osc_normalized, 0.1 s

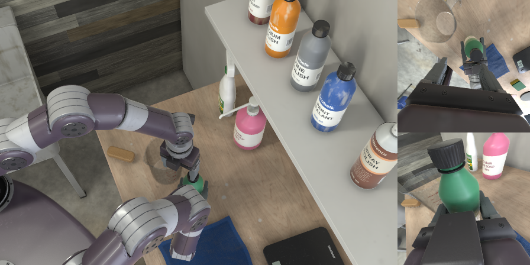R 481 -131 115, 83 49 -27, 51 -86 -1, 64. L 449 -110 264, -1 1 -100, 17 -99 -1, 75. Camera 31 -496 1476, 39 30 -87, 62 -79 0

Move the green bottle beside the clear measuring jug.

[-0.034, 0.003, -0.030, -0.001, 0.003, -0.009, -0.17, 0.006, -0.045, -0.037, 0.006, 0.002, -0.024, -0.60]
